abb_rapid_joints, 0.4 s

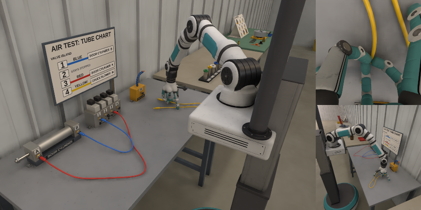R joints 38 65 77 0 38 -85, 546 -378 8, -1 1 -100, 68 73 0, 1, tips 0 -5 131, 91 -25 145, 8 9 133, -7 2 129, -100 -32 140. Torso joints 837. Base. Camera -104 882 771, 44 -75 -49, -85 -52 3
MoveAbsJ [38.0,65.5,76.6,0.4,38.5,-85.4], vmax, fine, tool0;
g_MoveTo 0.8;
Set_thumb [0.0,-5.1,130.8];
Set_index [91.0,-24.7,144.8];
Set_middle [8.2,9.2,133.0];
Set_ring [-7.5,2.3,129.4];
Set_little [-100.0,-32.0,140.1];
Set_torso [837.2];
Set_base [0.0,0.0,0.0];

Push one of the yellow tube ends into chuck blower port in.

MoveAbsJ [38.2,65.5,77.3,0.3,37.1,-86.0], vmax, fine, tool0;
g_MoveTo 1.5;
Set_thumb [0.0,9.5,116.3];
Set_index [89.2,-27.6,145.2];
Set_middle [-5.2,-7.3,117.1];
Set_ring [3.7,-5.7,118.0];
Set_little [-100.1,-32.3,140.1];
